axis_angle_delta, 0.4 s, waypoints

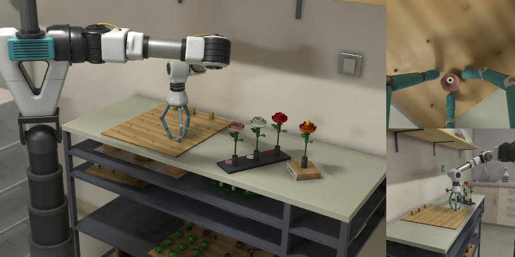R 248 -510 29, 0 0 -100, -43 -90 0, 43, tips 0 -28 199, 24 14 200, -24 14 200. Base. Camera -1778 -198 927, 91 -17 -39, -18 -98 1

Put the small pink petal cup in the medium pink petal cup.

position: 0.0 0.0 0.0; gripper: 2.9; thumb: 0.0 0.6 0.0; index: -0.6 -0.4 0.0; middle: 0.6 -0.4 0.0
base: 0.0 0.0 0.0
